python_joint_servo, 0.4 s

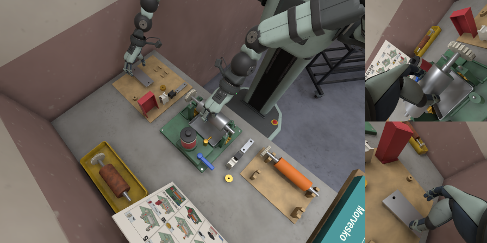R joints 135 38 -5 94 0 -1 -39, 558 -415 76, 1 -1 -100, 100 0 1, 63, tips 13 1 104, 20 77 105, 5 78 105, -9 34 55. L joints 134 -6 46 104 45 3 16, 514 -5 137, 0 0 -100, -100 0 0, 47, tips 12 -11 105, 20 -70 106, 6 -70 105, -8 -36 47. Torso joints 694. Base. Camera 779 166 715, -26 -34 -90, -72 69 -5
right.servo_j([2.352, 0.671, -0.087, 1.634, -0.004, -0.026, -0.687])
right.gripper.move(0.063)
right.move_thumb(0.013, 0.001, 0.104)
right.move_index(0.020, 0.077, 0.105)
right.move_middle(0.005, 0.078, 0.105)
right.move_ring(-0.009, 0.034, 0.055)
left.servo_j([2.340, -0.100, 0.799, 1.815, 0.784, 0.055, 0.271])
left.gripper.move(0.047)
left.move_thumb(0.012, -0.011, 0.105)
left.move_index(0.020, -0.070, 0.106)
left.move_middle(0.006, -0.070, 0.105)
left.move_ring(-0.008, -0.036, 0.047)
torso.move(0.694)
base.move(0.000, 0.000, 0.000)

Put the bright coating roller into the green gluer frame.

right.servo_j([2.354, 0.671, -0.088, 1.637, -0.004, -0.024, -0.688])
right.move_thumb(0.013, 0.001, 0.105)
right.move_middle(0.005, 0.077, 0.105)
left.servo_j([2.254, -0.159, 0.757, 1.784, 0.780, 0.118, 0.290])
left.gripper.move(0.032)
left.move_thumb(0.016, -0.053, 0.090)
left.move_index(0.018, -0.048, 0.101)
left.move_middle(0.005, -0.046, 0.098)
